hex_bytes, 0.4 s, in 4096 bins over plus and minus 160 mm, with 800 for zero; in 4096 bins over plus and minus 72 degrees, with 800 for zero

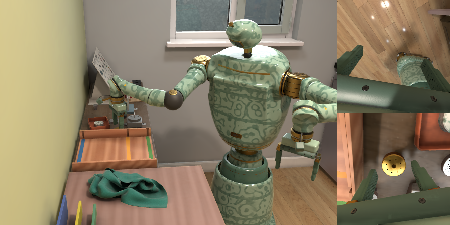R -238 737 1614, 0 100 1, -50 -1 86, 64. L 441 639 1047, 0 100 0, -81 0 58, 110. Camera 779, 1 38 92, 100 -2 0

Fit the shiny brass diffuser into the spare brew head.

8017FA9008008008006BB800801800800800800000
